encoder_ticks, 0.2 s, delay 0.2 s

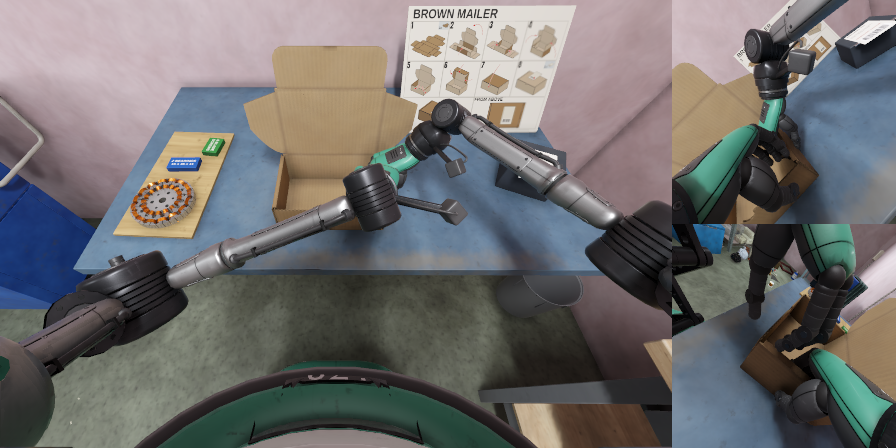R joints 57 34 -59 74 93 -73 -69, 508 -108 846, -1 0 -100, -10 100 0, 3, tips 16 43 121, 22 62 125, 4 61 124, -12 60 121, -27 58 110. L joints 43 13 -66 112 4 -89 57, 429 -87 915, 14 -3 -99, -96 24 -14, 39, tips 15 -20 124, 21 -74 125, 4 -74 125, -13 -74 122, -27 -77 109. Torso joints 292. Base. Head 0 52. Camera 107 0 1335, 55 0 -83, 0 -100 0
2693,2435,1372,2889,3108,1217,1262,3,16,43,121,22,62,125,4,61,124,-12,60,121,-27,58,110,2537,2197,1294,3321,2091,1037,2694,39,15,-20,124,21,-74,125,4,-74,125,-13,-74,122,-27,-77,109,292,0,0,2048,2048,2639

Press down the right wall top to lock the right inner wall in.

2693,2432,1371,2884,3108,1216,1258,0,19,67,109,20,39,116,4,52,120,-13,58,120,-27,58,110,2532,2198,1290,3311,2086,1049,2696,39,15,-19,124,21,-74,125,4,-74,125,-13,-74,122,-27,-77,109,292,0,0,2048,2048,2638
